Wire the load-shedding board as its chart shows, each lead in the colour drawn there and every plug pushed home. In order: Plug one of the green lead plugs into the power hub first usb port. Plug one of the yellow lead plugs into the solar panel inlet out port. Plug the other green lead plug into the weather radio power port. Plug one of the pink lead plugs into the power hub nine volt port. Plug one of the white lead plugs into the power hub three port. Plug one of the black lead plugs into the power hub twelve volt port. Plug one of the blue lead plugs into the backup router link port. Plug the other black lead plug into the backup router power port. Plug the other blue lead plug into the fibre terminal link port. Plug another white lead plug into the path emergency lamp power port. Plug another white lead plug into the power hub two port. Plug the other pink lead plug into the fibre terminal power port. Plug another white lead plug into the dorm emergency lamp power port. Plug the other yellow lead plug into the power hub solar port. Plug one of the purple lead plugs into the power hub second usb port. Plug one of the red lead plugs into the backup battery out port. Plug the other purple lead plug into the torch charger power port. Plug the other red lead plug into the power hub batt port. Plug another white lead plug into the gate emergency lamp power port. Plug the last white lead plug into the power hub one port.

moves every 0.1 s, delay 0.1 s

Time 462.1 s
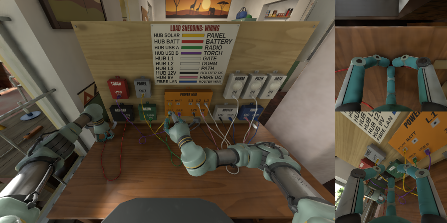C536 R505587357469500595517598505032t500476646i521512647m480512646e593593306 L396651377500600500450500587007t500511633i510494632m490494633e402582307 E500536

Lt500495500i496503500m504503500
Lt500495500i496503500m505503500
Lt500495500i495503500
Lt500499499i499501499m502501499
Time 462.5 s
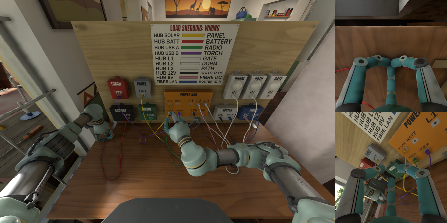C536 R505587357469500595516598505032t500476646i521512647m480512646e593593306 L396651377500600500450500587003t500508634i509495634m492495634e402582307 E500536

Lt500496497i494503496m506504496
Lt500493495i491505493m509506493
Lt500491494i489506491m512507491
Li489506492
